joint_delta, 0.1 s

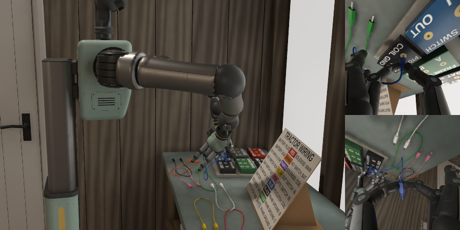R joints 88 39 -112 107 -31 7 -48, 488 2 149, 1 64 -77, -91 -32 -28, 5, tips 0 -15 129, 23 88 140, 0 8 131, -23 88 140. L joints 86 37 -113 75 -50 14 -25, 627 211 80, 8 -31 -95, 92 40 -5, 4, tips 0 11 144, 23 -78 145, 0 -10 146, -23 -78 145. Torso joints 859. Base. Camera -35 -1415 606, 23 95 -19, 97 -24 1

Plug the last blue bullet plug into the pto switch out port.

R500500500499500501500495t500502499i500499500m500495497r500499500 L497498499497502500499496t500473484i500500500m500538474r500499500
